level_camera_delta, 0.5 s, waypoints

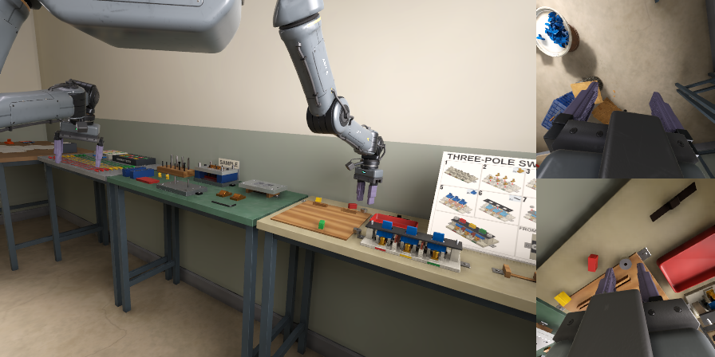R 388 280 1030, 0 100 0, 51 -1 -86, 40. L -591 157 872, -21 97 10, 90 15 41, 94. Base. Camera 334, 1 21 98, 100 -5 0

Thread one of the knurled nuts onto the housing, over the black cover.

R501534500 L500500500 B500500500
